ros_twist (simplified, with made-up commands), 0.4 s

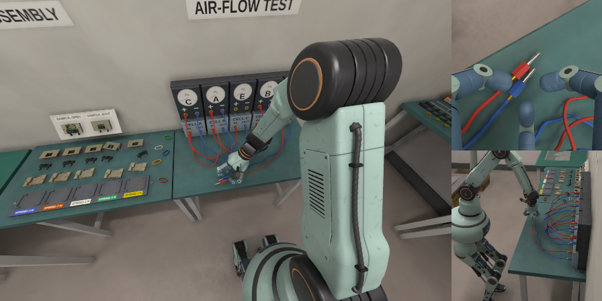R 357 142 55, -13 52 -84, 83 53 20, 32, tips 0 -25 133, 20 12 132, -20 11 133. Base. Head -10 54. Camera 46 197 693, 58 -10 -81, -17 -98 0

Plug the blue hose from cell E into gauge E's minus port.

twist: {linear: {x: 0.007, y: -0.020, z: -0.015}, angular: {x: 0.22, y: -0.13, z: -0.10}}
gripper: {position: 0.026}
thumb: {thumb_x: 0.000, thumb_y: 0.004, thumb_z: -0.004}
index: {index_x: -0.009, index_y: -0.004, index_z: -0.005}
middle: {middle_x: 0.008, middle_y: -0.004, middle_z: -0.005}
cmd_vel: {linear: {x: 0.000, y: 0.000}, angular: {z: 0.000}}
head: {pan: 0.00, tilt: 0.00}
